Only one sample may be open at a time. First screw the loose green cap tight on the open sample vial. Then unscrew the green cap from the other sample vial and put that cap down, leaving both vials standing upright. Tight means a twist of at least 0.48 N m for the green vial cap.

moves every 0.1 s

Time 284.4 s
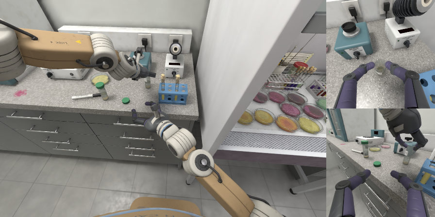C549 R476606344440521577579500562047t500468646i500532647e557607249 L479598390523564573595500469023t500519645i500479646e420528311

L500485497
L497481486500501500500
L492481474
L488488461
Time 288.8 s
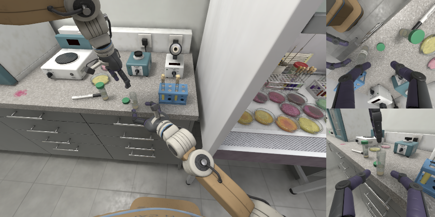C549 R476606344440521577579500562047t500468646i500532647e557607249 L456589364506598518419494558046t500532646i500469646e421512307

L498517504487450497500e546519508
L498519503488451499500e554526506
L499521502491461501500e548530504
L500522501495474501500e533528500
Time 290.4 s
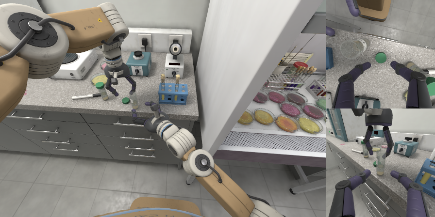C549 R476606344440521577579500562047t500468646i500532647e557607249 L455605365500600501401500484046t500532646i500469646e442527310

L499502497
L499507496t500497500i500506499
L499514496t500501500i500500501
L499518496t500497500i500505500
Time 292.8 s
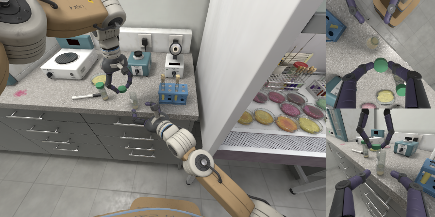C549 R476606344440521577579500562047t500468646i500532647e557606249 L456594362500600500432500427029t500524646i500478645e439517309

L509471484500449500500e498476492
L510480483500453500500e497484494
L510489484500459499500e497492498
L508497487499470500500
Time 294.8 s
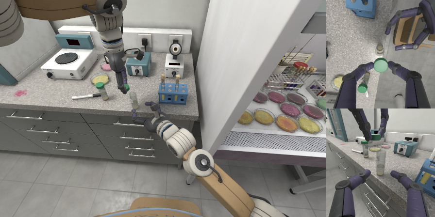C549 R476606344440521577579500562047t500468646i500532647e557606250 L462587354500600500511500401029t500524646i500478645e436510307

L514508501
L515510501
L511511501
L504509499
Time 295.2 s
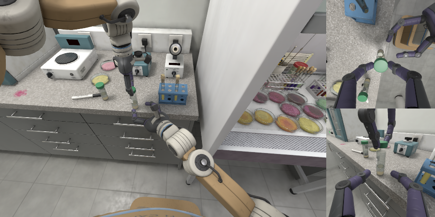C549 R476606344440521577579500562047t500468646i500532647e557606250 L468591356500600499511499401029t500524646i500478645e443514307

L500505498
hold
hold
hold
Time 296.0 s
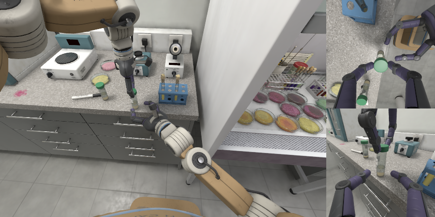C549 R475607346440521577579500562047t500468646i500532647e558605253 L468593356500600500511500401029t500524646i500478645e442515308

Re517493521 L500499497
R500499501i500499500e514492521
R495501507t500507499i500489498e502491518 L500501497
R489504512t500501500i500499500e490492513 L500503498
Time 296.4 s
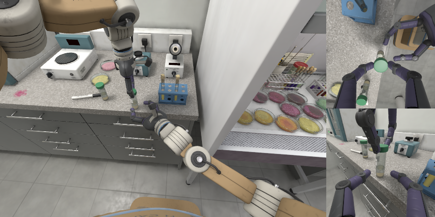C549 R474608347440521577579500561043t500470646i500529646e563602261 L468593355500600500511500401029t500524646i500478645e441515308

R488504513t500510498i500486497e486492511 L499504498
R489502512t500499501i500502501e487492511 L499504498
R491501509i500503501e490492511 L500503498
R493501507e493493510 L500502498
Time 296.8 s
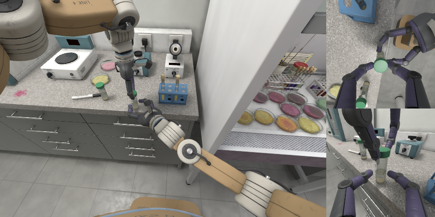C549 R469609353440521577579500562036t500473646i500525646e558599265 L468595355500600500511500401029t500524646i500478645e441516308

R497500503e496495506
Re499497503
hold
hold
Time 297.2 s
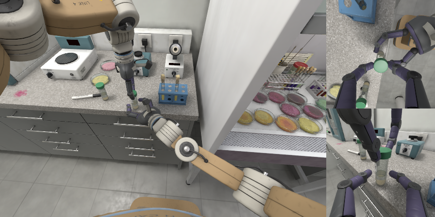C549 R468610354440521577579500562040t500471646i500528647e557598267 L468596355500600500511500401029t500524646i500478645e441516308

R500499500t500506500i500495500
hold
R500498500t500506500i500495500
Rt500506500i500495500 L500500497500502500500
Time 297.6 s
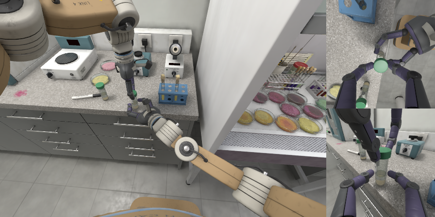C549 R468610354440521577579500562030t500477646i500524647e557598267 L468596355500600500511500401029t500524646i500478645e441516308

Rt500506500i500495500 L500500497500513500500
Rt500501500i500495500 L500500497500526500500
Rt500504498i500495498 L500501497500539500500
Rt500508497i500490497 L500501497500547500500
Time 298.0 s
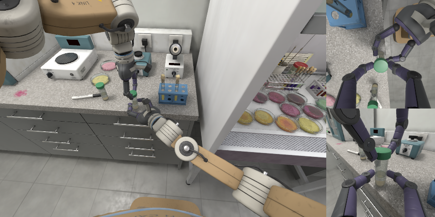C549 R468610354440521577579500562025t500479647i500520647e557598267 L468596355500600500477500403029t500524646i500478645e441515308

Rt500513495i500485494 L499500497500552500500
L499501497500554501500
Rt500513496i500485495 L499501497500554501500e499500499
L499500497500554500500e499503501
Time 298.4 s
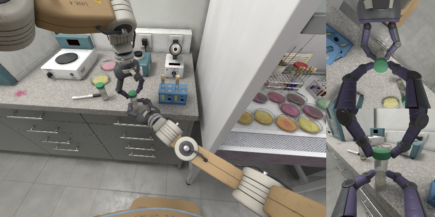C549 R468610354440521577579500562023t500480646i500519646e556598267 L468596355499600500416500445029t500524646i500478645e440512307

L498501498500553500500e499505502
Rt500513495 L498501498500554500500
L499501498500552501500e500502500
L499501498500554501500e502504501
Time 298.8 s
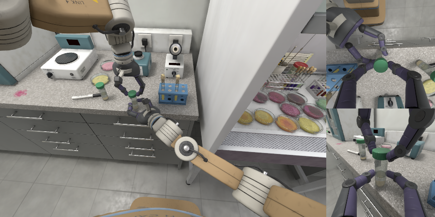C549 R468610354440521577579500562023t500480646i500519646e557598267 L467596355500600500402500518029t500523646i500478645e439511307

L499501498500553501500e502506502
L498501499500554500500
L498501499500553500500e502503501
L499500499500553501500e503505501
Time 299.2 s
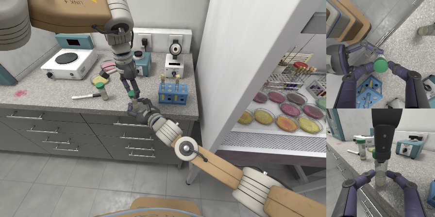C549 R468610354440521577579500562023t500480646i500519646e557598267 L467596355501600500442500582029t500523646i500478645e438512307

L499501499500553501500
L499501499500554501500e503503501
L499500499500554500500e502505502
L500501500500553500500
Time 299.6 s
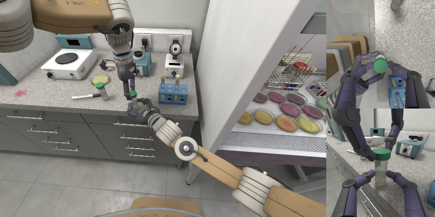C549 R468610354440521577579500562023t500480646i500519646e556598267 L466596355500600500514500599029t500523646i500478645e439512307

L500501500501554501500e504504501
L501500499501555501500
L501501498500554500500e503507502
L501501499500554500500
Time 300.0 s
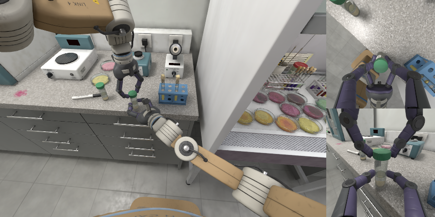C549 R468610354440521577579500562023t500480646i500520646e556598267 L467596356500600500580499561029t500523646i500478645e439513307

L500500499500553500500e504504501
L500500498500550501500
L501501498500532501500e504503500
Lt500490496i500513497
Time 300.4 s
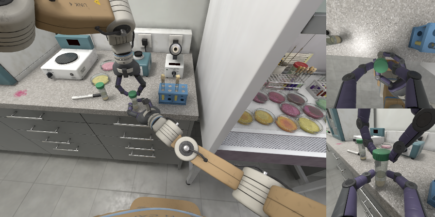C549 R468610354440521577579500562023t500481646i500520646e557598267 L467596356500600500600500501029t500523646i500478645e440512307

hold
L499500499500500500500
hold
L500500498500504500500
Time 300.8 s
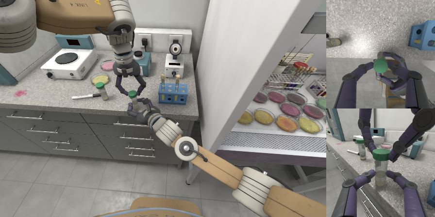C549 R468610354440521577579500562023t500481646i500520646e557598267 L467596356500600500600500499029t500523645i500478646e440513307

L500500498500521500500e502504501
L501500498500539500500
L501500498500542500500
L500500498500536501500t500493498i500511497
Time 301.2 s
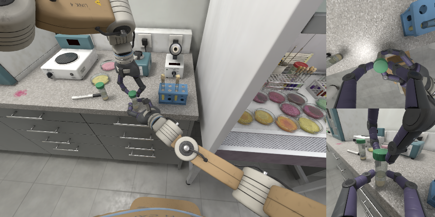C549 R468610354440521577579500562023t500481646i500520646e557598267 L467596356500600500591500458029t500523645i500478646e441511306

L500500498500521500500t500498499i500504499
L500500498t500501500i500499500
Lt500503500i500497500
Lt500503500i500496500
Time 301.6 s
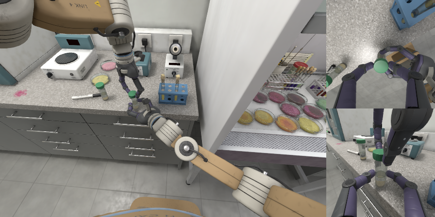C549 R468610354440521577579500562023t500481646i500520646e557598267 L467597356500600500581499442033t500526645i500476646e441510306

hold
hold
hold
L500498498501498500500i500499500
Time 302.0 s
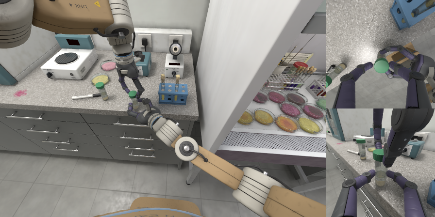C549 R468610354440521577579500562023t500481646i500520646e557598267 L467597356501600500581499442038t500528645i500474646e440511306

L500499498500488500500t500501500i500498500
L500499498500474500500t500501501i500498501
L501499498500460500500t500501501
L500499498500452500500
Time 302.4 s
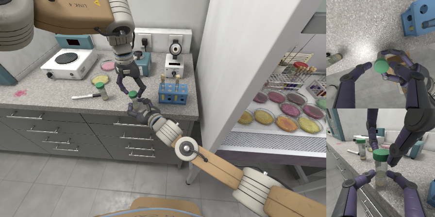C549 R468610354440521577579500562023t500481646i500520646e557598267 L467597356501600500596499473041t500529646i500471647e440512307

L500499498500448500500
L500499498500447500500
L500499497500447500500
L500499497500447500500e504505501
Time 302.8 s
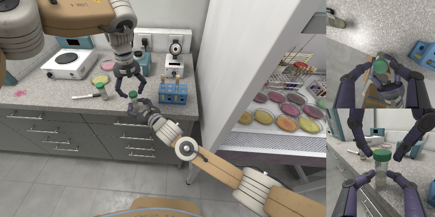C549 R468610354440521577579500562023t500481646i500520646e557598267 L467597356501600500589499546041t500529646i500471647e440516308

L500499497500446500500
L500498497500448500500e504501500
L500499497500447500500
L500499497500447500500e504501500
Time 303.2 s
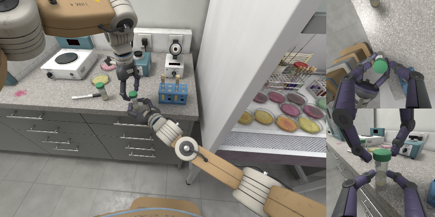C549 R468610354440521577579500562023t500481646i500520646e557598267 L467597356500600501531499595041t500529646i500471647e439517308

L500500497500446500500e504501500
L500499498500447500500e504500499
L500499498500447500500e504500499
L500498498500446500500
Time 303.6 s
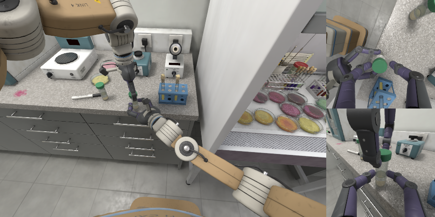C549 R468610354440521577579500562023t500481646i500520646e557598267 L467597355500600500455499589041t500529646i500471647e440516308

L500498497500446500500e503502500
L500500497500447500500
L500499497500448500500e502502500
L500499497500449500500e502502500
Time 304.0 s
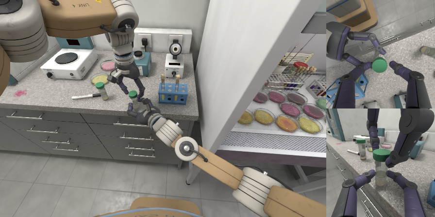C549 R468610354440521577579500562023t500481646i500520646e557598267 L467597355500600500406500533041t500529646i500471647e440517308

L500498498500455500500e502499499
L500499498500464500500
L500499498500480500500
L500499497500493500500
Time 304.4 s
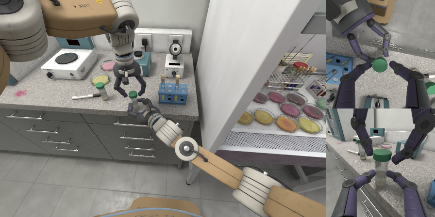C549 R468610354440521577579500562023t500481646i500520646e557598267 L467597355499600500402499482041t500529646i500471647e441517308

hold
hold
Rt500515494i500481493 L501499498t500495500i500505500
Rt500523490i500469486
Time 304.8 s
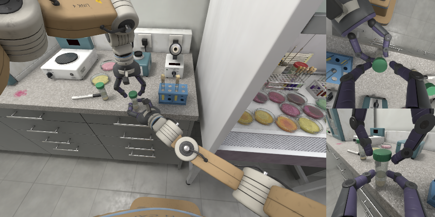C549 R468610354440521577579500562022t500481646i500520646e557598267 L467597355499600500402499481039t500528646i500472647e440517308

Rt500527487i500464481 Lt500495500i500506500
Rt500527486i500463480 Lt500495500i500506500
Lt500497500i500500499
L500499497501502500500t500490497i500516495
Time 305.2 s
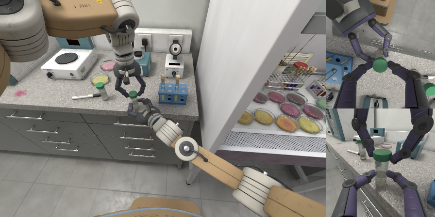C549 R468610354440521577579500562021t500482646i500520646e557598267 L467597355499600500402499481032t500523647i500475647e441517308

L500499497501508500500t500481492i500530487
L500499498500517500500t500474487i500540479
L500500498500525500500i500539480
L500500498500531500500t500475488i500540480
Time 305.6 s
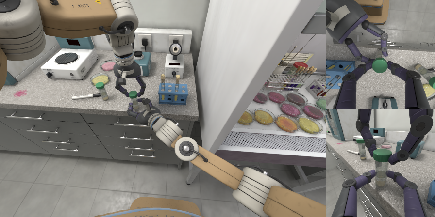C549 R468610354440521577579500562021t500482646i500520646e557598267 L467598355500600500400500503027t500521645i500476646e440516308

L500500498500534500500
L500500498500534500500
L500501498500534500500
L500501498500533501500
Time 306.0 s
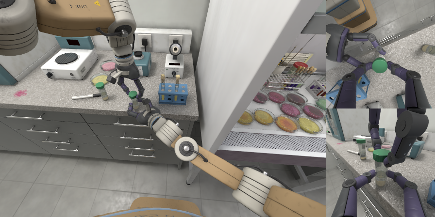C549 R468610354440521577579500562021t500482646i500520646e557598267 L467598355500600500414500550027t500521645i500476646e439513307

R502499499 L500501497500528501500e503505501
L500501498500523500500
R501498500i500465482 L499502498500513500500
hold
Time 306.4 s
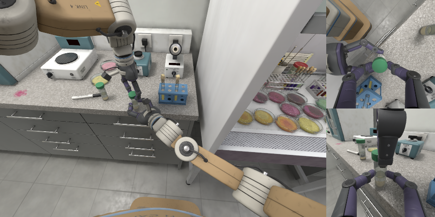C549 R468610354440521577579500561021t500480646i500518644e557598267 L467598355500600500434500575027t500521645i500476646e439513307

Ri500467484
hold
L500501498500503500500
L500501498500513500500
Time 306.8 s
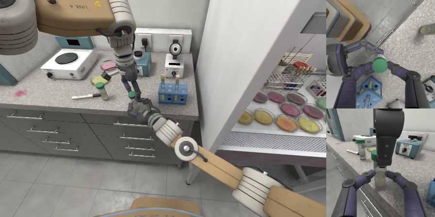C549 R468610355440521577579500561021t500480646i500518644e556598267 L467598355500600500435500576027t500521645i500476646e439513308

L499501498500522501500
L499501498500518501500
Rt500529485i500469486
hold
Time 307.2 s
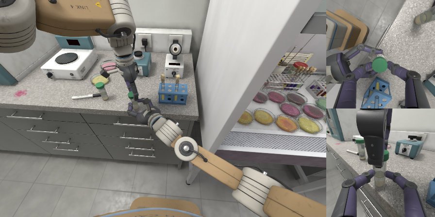C549 R468610355440521578579500561021t500479647i500516643e556598267 L467598355500600500453500588027t500520645i500477646e440512307

hold
L499501498501513500500e500507503
R501499499 L499501498501523500500
Rt500530485i500470488 L499501498500519501500
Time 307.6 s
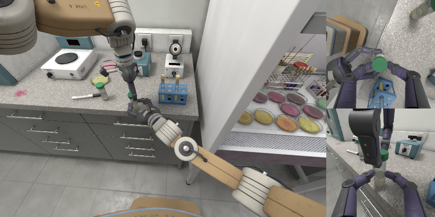C549 R468610355441521578579500561021t500479647i500516643e556598267 L468598355501600501468500595027t500520645i500477646e439513307

L499501498500508501500
hold
hold
L499501498500511500500e501506502
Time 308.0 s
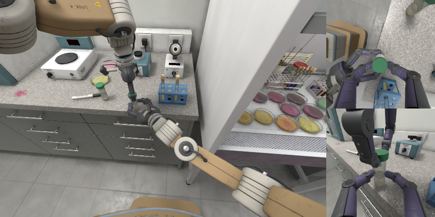C549 R468610355441521578579500561021t500479647i500516643e556598267 L467598355500600500474500597027t500520645i500477646e440513307

L499501498500519500500
L500501498500515500500
Rt500531484i500471489
hold
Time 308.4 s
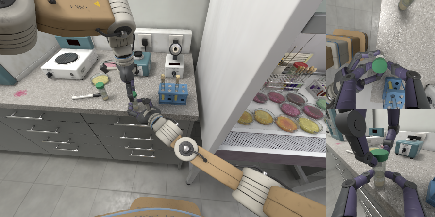C549 R468610355441521578580500561021t500479647i500516643e556598267 L467598355500600500491500600027t500520645i500477646e439513307

hold
L500501498501507500500
Rt500530484i500470487 L499501499501513501500
Ri500468484 L498501499500510501500
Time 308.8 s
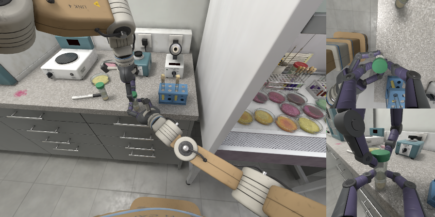C548 R468610355440521577579500561018t500482646i500517646e556598267 L468598355500600500501500600027t500520645i500477646e439513307

hold
hold
Rt500522490i500476490 L499500499501490500500t500481493i500531487
R502498497t500508497i500491497 L499499499501481500500t500494498i500511497
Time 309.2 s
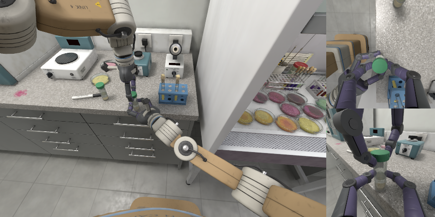C549 R468610355440521577579500561018t500482646i500517646e556598267 L468598355500600500499500600027t500521645i500477646e440513307

Rt500499500i500501500 L499499499501477500500t500501500i500500501
L500499499501477500500t500500499i500501500
Rt500498500i500501500 L500499499500484500500t500499500
R501498498501500501500t500496500i500503500
